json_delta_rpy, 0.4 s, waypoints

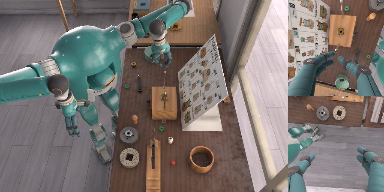R 383 -254 347, 0 2 -100, 84 -55 -1, 107, tips 0 -63 145, 12 62 147, -12 62 146. L 318 283 285, 11 11 -99, -59 -79 -15, 9, tips 0 14 145, 12 -11 147, -12 -13 147. Base. Camera 1019 -359 1221, -50 36 -79, 62 78 -3

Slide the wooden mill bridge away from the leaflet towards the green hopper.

{"right": {"position": {"x": 0.2, "y": -0.1, "z": 0.0}, "thumb": {"thumb_x": 0.0, "thumb_y": 0.0, "thumb_z": -0.1}, "index": {"index_x": 0.0, "index_y": 0.4, "index_z": -0.1}, "middle": {"middle_x": 0.0, "middle_y": 0.1, "middle_z": -0.1}}, "left": {"position": {"x": -31.4, "y": 39.2, "z": -2.6}, "rotation": {"roll": 3.4, "pitch": -2.0, "yaw": 34.6}, "grip": 0.00, "thumb": {"thumb_x": 0.0, "thumb_y": -8.0, "thumb_z": 0.0}, "index": {"index_x": 0.0, "index_y": 7.7, "index_z": 0.0}, "middle": {"middle_x": 0.0, "middle_y": 7.8, "middle_z": 0.1}}, "base": {"forward": 0.1, "left": 0.1, "turn_left": 0.0}}
